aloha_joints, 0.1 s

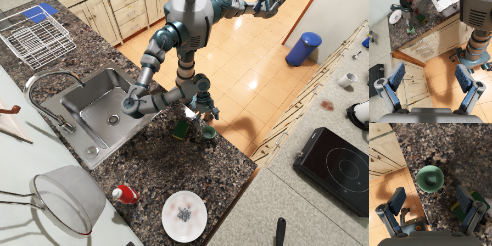R joints 56 64 -44 135 -126 101 -108, 455 -310 106, 50 -16 -85, -29 -96 1, 96. L joints 68 59 -6 124 -46 96 -39, 289 211 370, 4 -78 -63, -87 29 -41, 96. Torso joints 316. Base. Camera 605 -662 845, -28 33 -90, 70 71 4
[1.195, 1.036, -0.099, 2.170, -0.794, 1.680, -0.685, 1.00, 0.969, 1.118, -0.770, 2.350, -2.203, 1.760, -1.888, 1.00, 0.316, 0.000, 0.000, 0.000]

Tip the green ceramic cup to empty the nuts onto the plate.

[1.189, 1.037, -0.097, 2.172, -0.795, 1.679, -0.686, 1.00, 1.087, 1.122, -0.758, 2.400, -2.078, 1.855, -1.844, 1.00, 0.317, 0.000, 0.000, 0.000]
